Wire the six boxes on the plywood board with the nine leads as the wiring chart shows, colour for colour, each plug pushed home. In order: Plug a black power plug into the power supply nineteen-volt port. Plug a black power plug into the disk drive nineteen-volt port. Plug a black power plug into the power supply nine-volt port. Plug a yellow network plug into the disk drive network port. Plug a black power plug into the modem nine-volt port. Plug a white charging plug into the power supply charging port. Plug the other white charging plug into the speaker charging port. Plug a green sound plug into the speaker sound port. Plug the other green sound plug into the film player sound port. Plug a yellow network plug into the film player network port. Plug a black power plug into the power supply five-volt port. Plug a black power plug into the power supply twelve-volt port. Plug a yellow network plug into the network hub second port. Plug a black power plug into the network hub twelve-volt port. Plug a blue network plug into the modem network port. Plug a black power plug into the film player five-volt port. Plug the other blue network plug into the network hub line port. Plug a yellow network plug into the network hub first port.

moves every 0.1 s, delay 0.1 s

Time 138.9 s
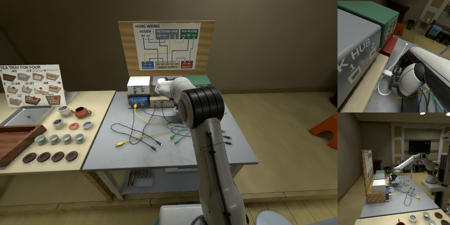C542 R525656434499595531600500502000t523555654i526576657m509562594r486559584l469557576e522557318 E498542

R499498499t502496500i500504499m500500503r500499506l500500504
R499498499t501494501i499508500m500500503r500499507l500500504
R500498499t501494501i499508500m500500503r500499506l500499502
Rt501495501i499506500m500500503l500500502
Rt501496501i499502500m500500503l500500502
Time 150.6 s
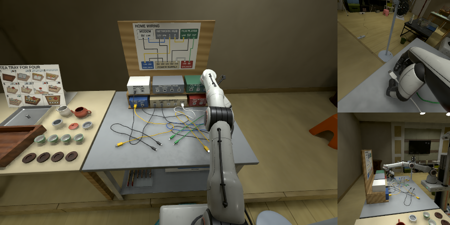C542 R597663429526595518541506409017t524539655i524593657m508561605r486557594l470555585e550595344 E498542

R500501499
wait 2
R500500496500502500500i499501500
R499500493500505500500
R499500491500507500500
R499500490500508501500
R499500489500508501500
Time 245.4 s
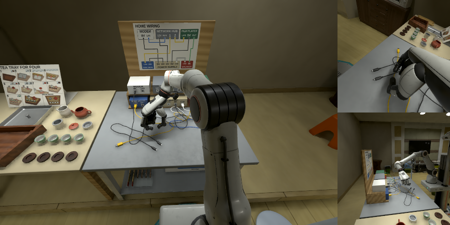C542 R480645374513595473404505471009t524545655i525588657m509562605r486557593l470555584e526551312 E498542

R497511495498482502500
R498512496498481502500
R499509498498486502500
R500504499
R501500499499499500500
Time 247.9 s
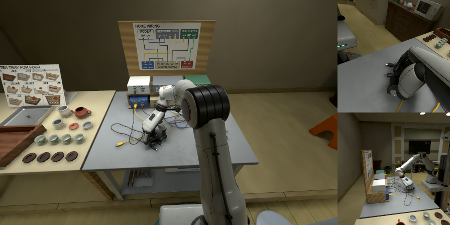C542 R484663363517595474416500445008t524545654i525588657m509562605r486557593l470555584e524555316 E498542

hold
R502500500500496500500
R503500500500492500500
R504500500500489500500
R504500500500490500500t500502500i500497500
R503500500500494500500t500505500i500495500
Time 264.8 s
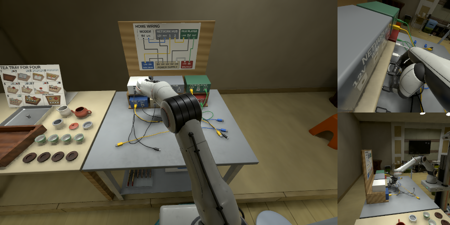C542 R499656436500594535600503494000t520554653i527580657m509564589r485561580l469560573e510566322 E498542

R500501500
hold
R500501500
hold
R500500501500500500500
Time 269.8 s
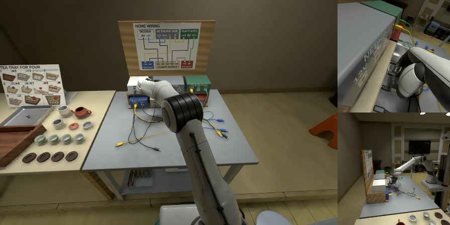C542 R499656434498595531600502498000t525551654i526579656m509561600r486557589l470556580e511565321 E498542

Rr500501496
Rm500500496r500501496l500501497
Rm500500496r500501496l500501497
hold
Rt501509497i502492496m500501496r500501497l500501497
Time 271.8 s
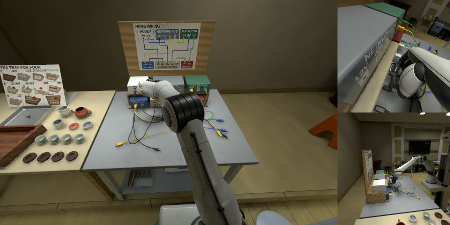C542 R499656436496594534600503503000t522553653i526579657m509564589r486561580l469559572e511563320 E498542

R500501501
hold
hold
hold
R501499499500500500500
hold
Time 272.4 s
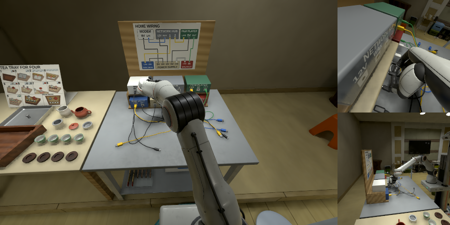C542 R499656436496594534600503503000t523553653i526579657m509564589r486561580l469559572e511563320 E498542

hold
hold
R501499499
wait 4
Rt501507497i501492496
R500500500500500499500t500501500i500499500
R500501501t500499500i500501500
Rt500498500i500501500
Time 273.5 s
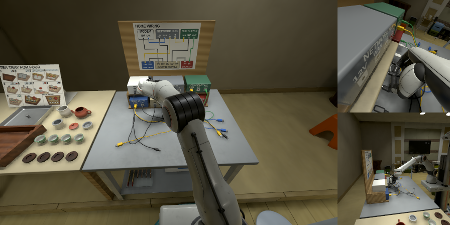C542 R499656436497594534600503503000t522552654i526581657m509564589r486561580l469559572e511563320 E498542

Rt501497499i500502499
Rt501497500i500502499
Rt501497500
Ri500502500
Rt501497501
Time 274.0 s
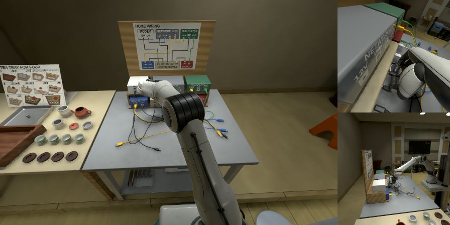C542 R499656436497594534600503503002t523550653i526582656m509564589r486561580l469559572e511563320 E498542

R501500500t500497501
Rt500497501i499502501
Rt500497501i499502501
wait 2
Rt500496501i499504501
R500501500i499505501
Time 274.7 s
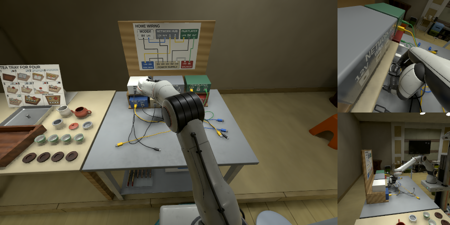C542 R499656436497594534600503503005t523548653i525583656m509564589r486561580l469559572e511564320 E498542

Rt500496501
hold
R502502498498504500500
R503501496497507500500t501502502i500499500m500498517r500496514l501496512
R502502496t501505501i500496500
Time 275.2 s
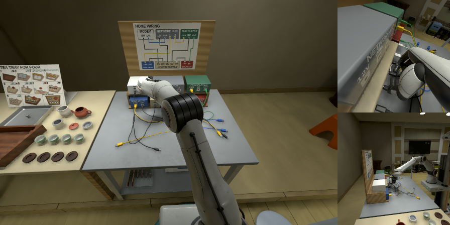C542 R499656435498595532600503498007t523545654i525585657m509563592r486559583l469558575e510565322 E498542

R502502497499502499500t501506501i501495500r500498511
Rt500505500i500495500
Rt500504500i500499500
Ri500501500
Rt500501498i500497498m499500499
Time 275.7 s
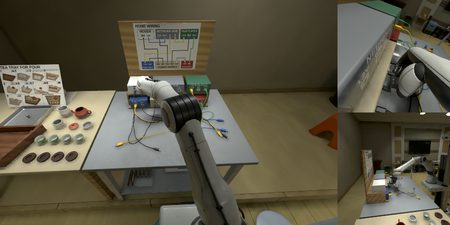C542 R499656435499595531600502496000t524551655i526582657m509562606r486557594l469555584e510566322 E498542

Rt500503497i501494497m500500496r500501496l501501497
R502501500500500500500t501506496i502491496m500499495r500500496l501501496
Ri501493497m500500495r500500496
R501500499t501507498i501493497m500500495r500500496l501501496
Rm500500496r500500496
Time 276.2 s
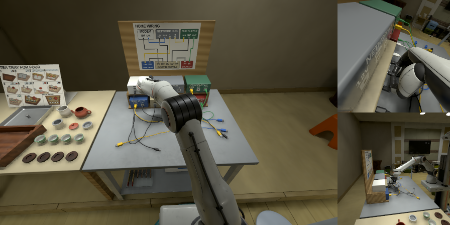C542 R500656435498595531600503496000t524551654i526579656m509562600r486557589l470556581e510566322 E498542

Rm500500496r500501496l501501497
Rm500500496r500501496l500501497
hold
Rt501508496i502492496m500500496r500501496l500501497
R501500499500498499500t501512495i502488494m500501496l500501497
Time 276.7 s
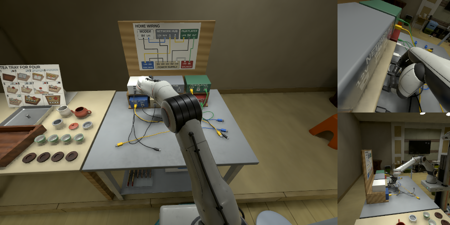C542 R499656435499595531600503496000t525551654i526579656m509562593r486558583l470558575e510566322 E498542

R501500499501497499500t501513494r499501497
R501500500t501514494i502487493m500502498r499502498
R501500501500499500500
R500500502r500502499
R500500504
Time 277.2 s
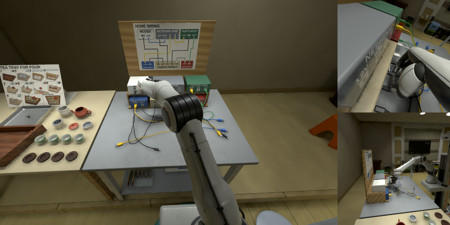C542 R500656435498595531600503499000t524552654i526579656m509564589r486560580l469559573e511565322 E498542

R500500505
R500500505
R500500506
R500500507
hold
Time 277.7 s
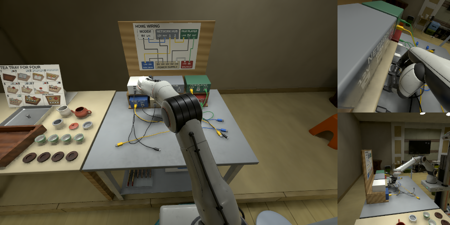C542 R499656437498595532600503499000t522553653i526579656m509564589r486561580l469559573e510566323 E498542

Rt505512495i503486493
hold
hold
R500501502
R500501500t503509497i501489495
Rt501503499i500496498
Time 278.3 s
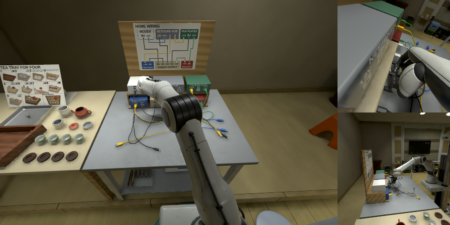C542 R499656436498595532600503499000t523553653i527580657m509564589r486561580l469559573e510566322 E498542

Rt499500500i500501500
R500500501t500499500
R501500501t500498500i501501500
R501500501t500497500i500502500
Rt500497500
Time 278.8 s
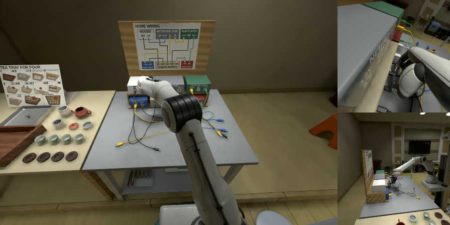C542 R499656436498595532600503499000t522551654i526582657m509564589r486561580l469559573e510566322 E498542

Rt501497500
Rt501497500i500502499
Rt501496500i500503499
Rt500495500
R501499499i500503501
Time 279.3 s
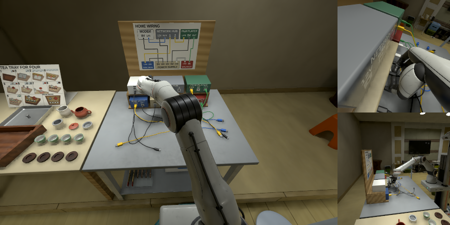C542 R499656437498595532600503499003t522549653i526583656m509564589r486561580l469559573e510566322 E498542

R502492496t500497501i500503501
R502485491t500498501i500503501
R502482480t500500501
R502484470500499500500t501500500i499503500m500498506r500499502l500499502
R502488470500493501500t501500500i499502500m500499508r500497509l501497508
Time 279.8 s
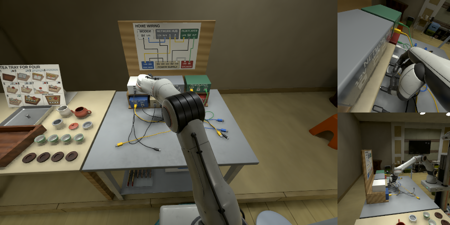C542 R500650431498595532600503499009t522545654i526587656m509564589r486561580l469559573e512558315 E498542

R503492474499487503500i499501500m500500508r500499507l500499506
R504495478499483505500t501500501m499500508r500499504l500499503
R505494480499482505500m499499507r500500503l500500502
R506494480498481504500m500500503
R506494481498481504500m500500503r500500503l501500502
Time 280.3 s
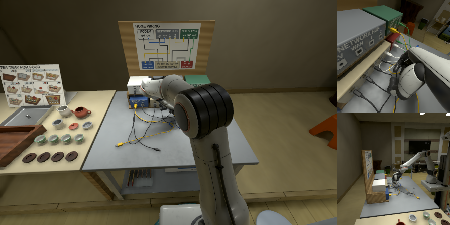C542 R500647419485594529597508523009t524545654i525588656m509562602r486558588l469557579e520546302 E498542

R508494482498482505500r500500503l501500502
R510494483498482505500r500500503l500500502
R513494484498481504500m500500501l500500502
R515495485497481503500r500499502l500499502
R517495487497481503500
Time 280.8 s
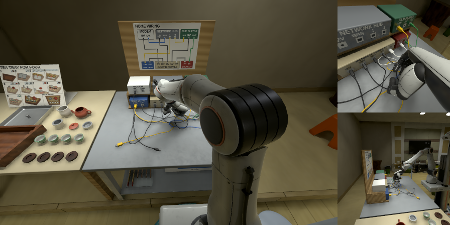C542 R504645409468593516580517558009t524545655i525589656m509562605r486558593l469557583e532537285 E498542

R518496489497482503500m500500501l501499501
R519497490497482503500
R520497492498481502500
R519497493498482502500
R520497494497481502500
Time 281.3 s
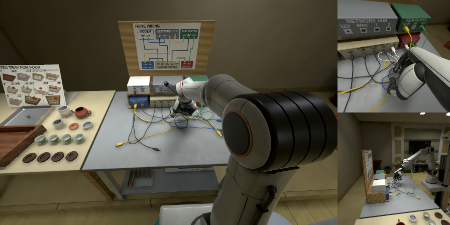C542 R513644403461592499554524581009t524545655i525589656m509562605r486557594l470555584e537536280 E498542

R520498495497481501500
R520499496498481501500
R520499496498481501500
R520498497498481500500
R520499497498481500500
